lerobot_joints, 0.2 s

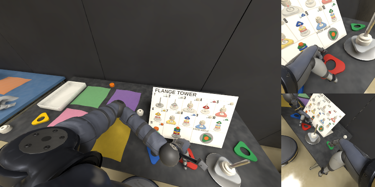R joints 50 110 -55 103 137 -68 -54, 350 -475 222, -12 12 -99, 71 70 -1, 96, tips 16 -12 123, 24 106 124, 7 106 125, -10 41 66, -22 39 59. L joints 57 18 -99 122 10 -81 117, 373 -94 19, 0 -44 -90, -100 0 -1, 71, tips 15 12 123, 16 -105 124, 6 -44 74, -10 -40 66, -21 -39 59. Torso joints 688. Base. Head 30 42. Camera 123 42 586, 64 37 -67, 50 -87 0
{"right_j1.pos": 50.0, "right_j2.pos": 110.0, "right_j3.pos": -54.9, "right_j4.pos": 102.5, "right_j5.pos": 137.1, "right_j6.pos": -68.1, "right_j7.pos": -53.8, "right_grip.pos": 100, "right_thumb_x.pos": 15.5, "right_thumb_y.pos": -12.5, "right_thumb_z.pos": 123.0, "right_index_x.pos": 23.5, "right_index_y.pos": 105.9, "right_index_z.pos": 124.2, "right_middle_x.pos": 6.6, "right_middle_y.pos": 106.4, "right_middle_z.pos": 125.4, "right_ring_x.pos": -9.7, "right_ring_y.pos": 40.6, "right_ring_z.pos": 66.1, "right_little_x.pos": -21.7, "right_little_y.pos": 39.4, "right_little_z.pos": 59.4, "left_j1.pos": 56.8, "left_j2.pos": 18.0, "left_j3.pos": -98.5, "left_j4.pos": 121.8, "left_j5.pos": 10.0, "left_j6.pos": -80.9, "left_j7.pos": 117.4, "left_grip.pos": 74, "left_thumb_x.pos": 15.4, "left_thumb_y.pos": 12.1, "left_thumb_z.pos": 123.0, "left_index_x.pos": 15.8, "left_index_y.pos": -104.9, "left_index_z.pos": 124.1, "left_middle_x.pos": 5.9, "left_middle_y.pos": -43.7, "left_middle_z.pos": 74.4, "left_ring_x.pos": -9.7, "left_ring_y.pos": -40.0, "left_ring_z.pos": 66.0, "left_little_x.pos": -21.1, "left_little_y.pos": -38.8, "left_little_z.pos": 59.2, "t1.pos": 687.9, "forward.pos": 0.0, "left.pos": 0.0, "turn_left.pos": 0.0, "pan.pos": 30.0, "tilt.pos": 42.0}

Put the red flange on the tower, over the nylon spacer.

{"right_j1.pos": 50.0, "right_j2.pos": 109.9, "right_j3.pos": -54.9, "right_j4.pos": 102.5, "right_j5.pos": 137.1, "right_j6.pos": -68.1, "right_j7.pos": -53.8, "right_grip.pos": 100, "right_thumb_x.pos": 15.8, "right_thumb_y.pos": -12.7, "right_thumb_z.pos": 123.2, "right_index_x.pos": 23.5, "right_index_y.pos": 106.1, "right_index_z.pos": 124.5, "right_middle_x.pos": 6.7, "right_middle_y.pos": 106.9, "right_middle_z.pos": 124.7, "right_ring_x.pos": -9.8, "right_ring_y.pos": 40.4, "right_ring_z.pos": 65.9, "right_little_x.pos": -21.5, "right_little_y.pos": 39.4, "right_little_z.pos": 59.4, "left_j1.pos": 56.4, "left_j2.pos": 18.0, "left_j3.pos": -98.8, "left_j4.pos": 121.4, "left_j5.pos": 9.5, "left_j6.pos": -80.5, "left_j7.pos": 117.5, "left_grip.pos": 74, "left_thumb_x.pos": 15.4, "left_thumb_y.pos": 12.3, "left_thumb_z.pos": 123.4, "left_index_x.pos": 15.6, "left_index_y.pos": -104.6, "left_index_z.pos": 123.5, "left_middle_x.pos": 5.9, "left_middle_y.pos": -43.7, "left_middle_z.pos": 74.3, "left_ring_x.pos": -9.7, "left_ring_y.pos": -40.1, "left_ring_z.pos": 66.2, "left_little_x.pos": -21.6, "left_little_y.pos": -39.4, "left_little_z.pos": 59.6, "t1.pos": 687.9, "forward.pos": 0.0, "left.pos": 0.0, "turn_left.pos": 0.0, "pan.pos": 30.0, "tilt.pos": 42.0}
